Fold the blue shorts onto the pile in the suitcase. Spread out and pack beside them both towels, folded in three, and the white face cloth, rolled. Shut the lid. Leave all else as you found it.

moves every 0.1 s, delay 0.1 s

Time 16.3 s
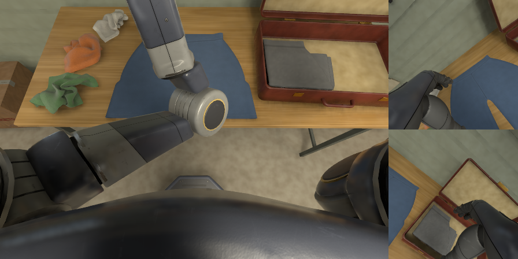C569 R591551346500600500501500600096t515488623i521606624m504606625r487607622l472604602e617564287 L485566351499600500500500400096t515512623i521394624m504394625r487393622l472396602e503579293 E500569

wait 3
B501500503
B506499513
B513498527
B519498540
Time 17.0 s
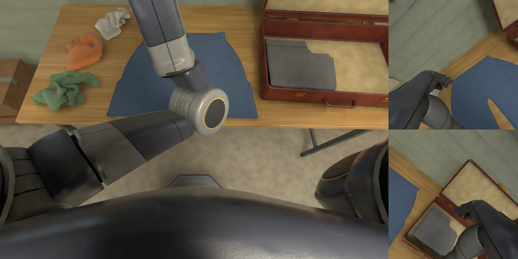C569 R591551346500600500501500600096t515488623i521606624m504606625r487607622l472604602e617564288 L485566351499600500499500400096t515512623i521394624m504394625r487393622l472396602e503579294 E500569

B524498551
B528497561
B531497568
B533497572
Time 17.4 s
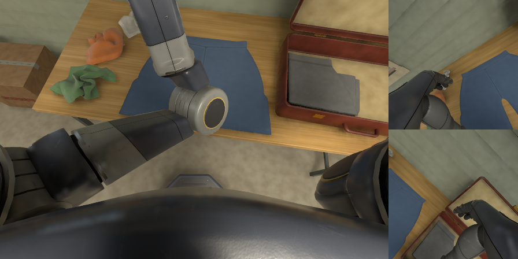C569 R591551346500600500501500600096t515488623i521606624m504606625r487607622l472604602e616564287 L485566351499600500499500400096t515512623i521394624m504394625r487393622l472396602e503579293 E500569

B534497573
B533497571
B530498567
B527498559
